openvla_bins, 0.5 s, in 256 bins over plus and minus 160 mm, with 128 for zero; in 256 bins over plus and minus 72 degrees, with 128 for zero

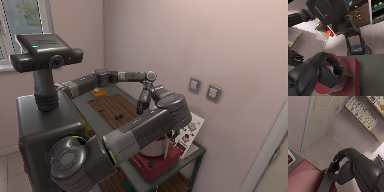R 134 194 847, -8 90 42, 66 37 -65, 38, tips 14 21 124, 24 73 125, 6 73 125, -10 41 59, -22 40 54. L -18 94 1021, -8 90 43, 29 -39 87, 38, tips 15 -20 124, 24 -74 126, 6 -73 125, -10 -41 59, -22 -40 54. Base. Camera 812, 8 -90 -43

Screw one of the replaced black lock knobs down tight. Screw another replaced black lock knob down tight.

128 128 128 136 35 84 102 129 128 129 128 128 128 128 128 128 128 127 133 128 128 129 127 128 128 137 35 83 102 128 128 128 128 128 128 128 128 128 128 128 131 128 129 129 128 128 128
